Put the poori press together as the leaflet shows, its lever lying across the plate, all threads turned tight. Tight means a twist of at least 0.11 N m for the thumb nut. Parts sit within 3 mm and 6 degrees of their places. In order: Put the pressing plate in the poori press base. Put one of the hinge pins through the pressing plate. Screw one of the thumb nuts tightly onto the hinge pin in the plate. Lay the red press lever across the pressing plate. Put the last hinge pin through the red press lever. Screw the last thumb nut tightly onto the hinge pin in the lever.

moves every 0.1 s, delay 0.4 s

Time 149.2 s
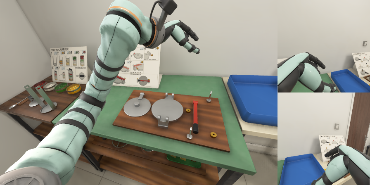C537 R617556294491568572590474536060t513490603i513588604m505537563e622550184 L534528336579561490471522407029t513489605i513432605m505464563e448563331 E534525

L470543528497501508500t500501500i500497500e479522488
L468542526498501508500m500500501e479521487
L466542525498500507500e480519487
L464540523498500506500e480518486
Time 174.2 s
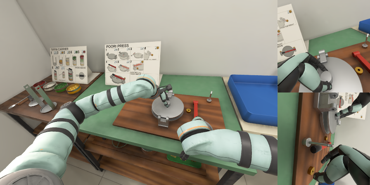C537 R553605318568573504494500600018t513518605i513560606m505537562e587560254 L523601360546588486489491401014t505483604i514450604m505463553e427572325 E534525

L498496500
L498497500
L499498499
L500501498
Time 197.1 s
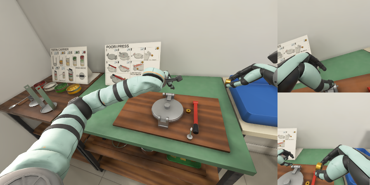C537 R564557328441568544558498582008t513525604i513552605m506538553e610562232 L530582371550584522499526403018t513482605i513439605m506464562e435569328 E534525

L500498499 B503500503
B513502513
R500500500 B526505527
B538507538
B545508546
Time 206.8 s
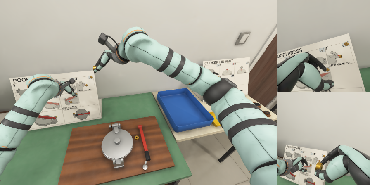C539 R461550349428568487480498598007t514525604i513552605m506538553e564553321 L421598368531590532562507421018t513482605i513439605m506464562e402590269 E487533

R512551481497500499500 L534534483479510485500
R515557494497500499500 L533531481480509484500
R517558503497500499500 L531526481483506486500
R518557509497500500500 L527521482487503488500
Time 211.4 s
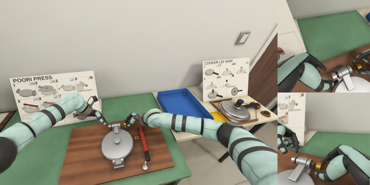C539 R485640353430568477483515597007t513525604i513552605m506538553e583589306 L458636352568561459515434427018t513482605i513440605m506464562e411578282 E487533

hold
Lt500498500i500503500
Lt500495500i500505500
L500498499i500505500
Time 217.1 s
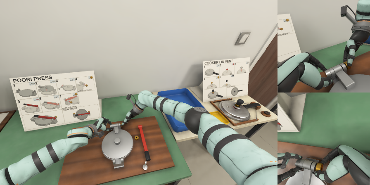C539 R481641354439539431492583555008t512524604i514552605m506538553e555581315 L463640349555580525519518403008t514475604i513446605m506462552e397598258 E487533

R502497496538500508500t500498500i500502500 L497499505461499493500
R502496494539500508500t500498500i500502500 L497498505460500493500
R500496492537499509500t501501500i499500500m500499505e527527481 L498498504462501493500t499500500i499501500m500501504
R499497493533499508500t501503500m500499510e519547470 L499498503467501494500i499505500m499501510
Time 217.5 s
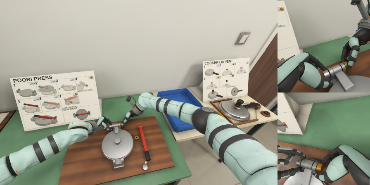C539 R480640354438551440487568572011t512522604i514554605m506538553e562581315 L464640349559580508519495402011t513477604i514444606m506462552e397592264 E487533

R501498496528500507500t501507499i500494499m500499507e511547467 L500498502472500495500
R501499499510501503500t501511498i501489497m500500501e502518487 L500497499489500498500t500495499i500503499
R500501501489501498500t502512497i502487496m500500497 L501497496511500502500t501490498i501506498m500499500
R499501501475501494500 L499497496526500506500t501486497i502511496m500500497
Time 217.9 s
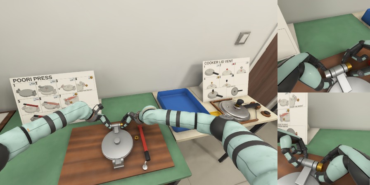C539 R480640352431568474480516597013t512521604i513556605m506537555e578585310 L463640350567565465516441421013t513479605i513444606m506463555e406578279 E487533

R500500503467501492500t501512496i502488496m500500497e479460528 L498497495533500507500i502512496
R500500504464501492500e472480518 L499497494536500507500t501486496i502512496m500500497
R500501504463500492500m500500497 L501498493537501507500m500500497e475519473
R500501503463499493500t500508498i500492498m500500499 L503499493536501506500t500491498i501508498m500500499e486544463
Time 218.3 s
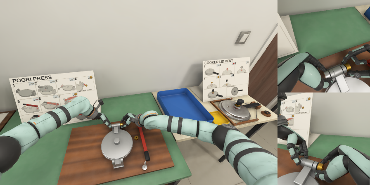C539 R479640352430567477480513597007t513525604i513553605m506537558e579592305 L463640350567564463516438423009t513477604i513446605m505463561e412578282 E487533

R500500501468499494500t500503500i500499500m500500501 L502498495532500505500t499499500i500502500m500500501e497552462
R500499499480500496500t501500500i500502500 L500499497521499503500t500502500i500501500
R500498498500500499500t502499500i501502500 L500500499500499500500t499503500i500500499
R501497497519500503500 L500500501481500496500t500503500i500499499m500500501
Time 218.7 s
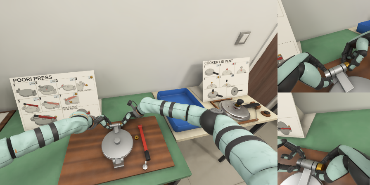C539 R480640354437553444485563576008t513524604i514552605m506537555e569582314 L464639350559581502519489402008t514475604i513446605m505463557e397580272 E487533

R503497496531500506500i500501500 L499500503470500494500t500502500
R503497496536500507500 L497499505464499494500e517466534
R502497495537500507500 L497498505463499494500e528484529
R499497493536499508500t499500500i499501500m500500505e525526481 L500499503463501493500t499498500i499499501m500500503
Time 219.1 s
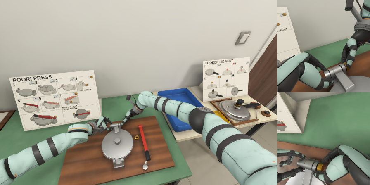C539 R480640354438545436488575565010t513523604i514555605m506537557e559581315 L464640349557581515519504402012t514478604i513444605m505463559e397592263 E487533

R499497493533499508500i499497500m499500506e519547470 L500499502466501493500t499499500i499503501
R501498496528500507500t499501500i499500500e511547467 L501498502472500494500i500504500
R501499499511501503500t500505499i501496499m500500501e502519486 L501498500490500498500t500497499i500502499
R500500501489501498500t500510498i501492498m500500498 L501497496511500503500t500492498i501505498m500500499
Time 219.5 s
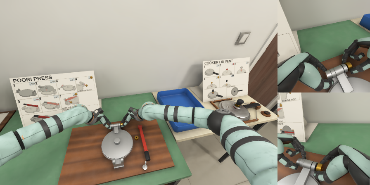C539 R480640353433566466482529594011t514522604i514555605m506537557e575581313 L463640350565571474518452414013t514479604i513444605m505463559e402579276 E487533

R498501501474501495500t501513497i502488497m500500497 L499497495526500506500t501487497i502510497m500500497
R499500504467501492500t501511497m500500497e479461528 L499497494533500507500t501486497i502513496
R501500505464501491500t501511497i502488496m500500497e472480517 L500497494536500507500m500500497
R500500504463500492500t501512496 L502499493537500506500m500500497e475520471
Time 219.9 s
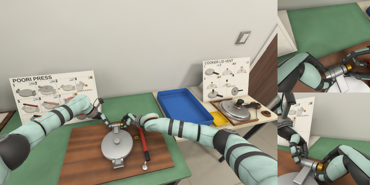C539 R479640352429568483480503598009t513524604i513555605m505536562e580595302 L463640350569558456514430430011t513478604i513446605m505463562e416578284 E487533

R500500503464499493500t500509498i500493498 L503499493536501505500t499492498i501507498m500500499e486545462
R500500501468499494500t501502500i500499500m500500501 L502499494532501505500t499498500i500502500m500500501
R500499499479499496500t501500500i500501500 L501499496522499503500t500501500i501500500
R501498498501500500500t501499500i500502500 L501500499501499499500t500502500i500499500
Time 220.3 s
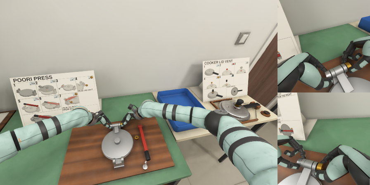C539 R480640354435559452485552584007t513524604i514552605m505536558e573582313 L463640350561579491520475405008t514476604i513447605m505463558e400577276 E487533

R501497497520500503500 L501500502481500496500m500500501
R502497496532500506500i500501500 L500500504469500495500
R503497496537500507500 L498499505463499494500e517466535
R502497495538500508500 L498498504461499493500e528485529
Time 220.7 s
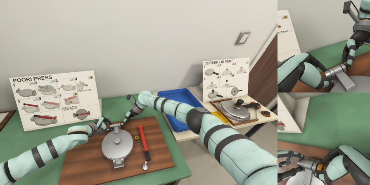C539 R480640354439541432488580559009t513523605i514553605m505536558e557581315 L464640349556580521519511403010t514477605i513445605m505463559e397594261 E487533

R499497493536499508500t499501500i499501501m500500504e525528480 L499498503463500492500t499499500i500501500m500500503
R499497493532499508500i499498501e518546469 L500498503467501493500t499498500
R501498496527500507500t499502500i499500500 L501499501473501495500t499493499i500505499m500500501
R501499498509501503500t500509498i500493498m500501500 L501498499492500499500t500488497i501509497m500500498
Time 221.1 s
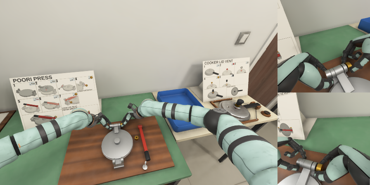C539 R480640354435563459483541590012t514522605i514555605m505536559e572581313 L463640350563576484520464409012t514479605i513445605m505463559e399581273 E487533

R500500500488501498500t501513496i502489496m500500497 L501498497513500503500t501486496i502512496m500500497
R498501502474500494500t501514496i502487496 L499497495526500506500i502512496m500500497
R500500504467501492500m500500497e478460529 L498497494533500507500t502487496m500500497
R501500505464501491500m500500497e472481517 L500498494536500507500
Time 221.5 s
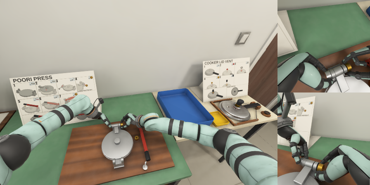C539 R480640352428568485479499598010t513523605i513555606m505536562e580595303 L463640350569556454514427433010t513477605i513446605m505463561e417579284 E487533

R500500504462500492500 L502498493537501506500m500500497e476522471
R500500503463500493500t501509498i501494498m500500499 L503498493536501505500t500492498i501507498m500500499e487544462
R500500501469499494500t500502500i500499500m500500501 L502498495532500505500t499499500i500502500m500500501e498550462
R500499499481499496500t501500500i500501500m500500502 L500499497520499503500t499502500i501500500
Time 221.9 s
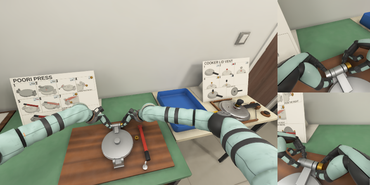C539 R480640353434563460483539590007t513525604i513553605m505537559e576583312 L463640350563576482519462409008t514476604i513447605m505463558e403578278 E487533

R501498498502500500500t501499500i500502500 L500500500498499499500t500502500i500500499
R502497497521500503500t501499500i500502500 L501500502479499496500i500500499
R503497496533500506500 L500500503468500494500
R502497496538500508500i500501500 L498500504462500493500
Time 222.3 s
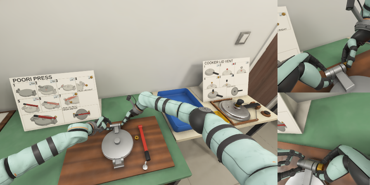C539 R480640354439542433488579560009t511524605i513553605m505537558e559581315 L464639349556580520519511402009t514476604i513445605m506463557e396592263 E487533

R501497494538499508500t500500499 L497498505462499493500
R499497492536499508500t500502499i499499500m500500503e525531478 L499498504463500493500t499501500i500499501m500500505
R499498493532499508500i500497501e518549468 L500499503467501494500i500501501
R501498497525501506500i500499500 L501498501475501495500i500502500
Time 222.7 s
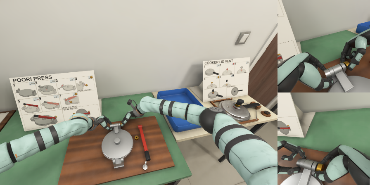C539 R480640354436559451485553583012t513522605i513555605m505537559e568580314 L463640349562579493519477405011t514478604i513444604m506463558e397583270 E487533

R501499499506501502500t501506499i501495498m500500499 L501498499494501499500i500504500
R500501501486501498500t501511497i501490496m500500497 L500497497514500504500t500495499i500503499
R499501502473501494500t501512497i502489496 L499497495528500506500t500490498i501508498m500500498
R500500504467501492500m500500497e477462527 L499497493534500507500t501488497i502510496m500500497
